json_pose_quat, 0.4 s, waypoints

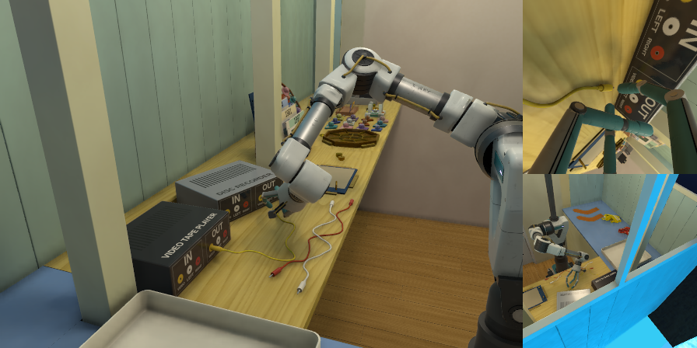R 603 -144 27, 51 -63 -59, 37 -46 81, 48, tips 0 52 156, 17 10 200, -17 10 200. Camera 237 888 553, 35 -87 -36, -93 -36 -3
{"arm": {"position": [0.603, -0.144, 0.027], "rotation": [0.428, 0.840, 0.296, 0.152], "gripper": 0.048, "thumb": [0.000, 0.052, 0.156], "index": [0.017, 0.010, 0.200], "middle": [-0.017, 0.010, 0.200]}}

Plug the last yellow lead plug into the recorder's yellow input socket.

{"arm": {"position": [0.602, -0.142, 0.005], "rotation": [0.428, 0.845, 0.287, 0.145], "thumb": [0.000, 0.052, 0.157]}}
